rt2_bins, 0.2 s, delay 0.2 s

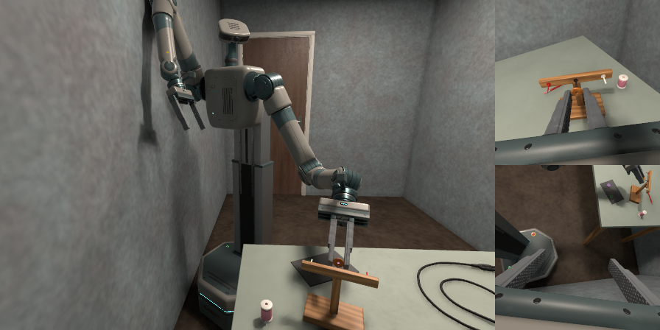R 358 61 391, -7 46 -89, 92 36 11, 128. L 496 730 123, 83 23 -51, 27 -96 0, 24. Camera 1018 867 503, -75 -60 -27, -62 78 -1

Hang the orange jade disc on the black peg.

0 128 128 128 128 128 128 0 134 130 127 128 128 128 213
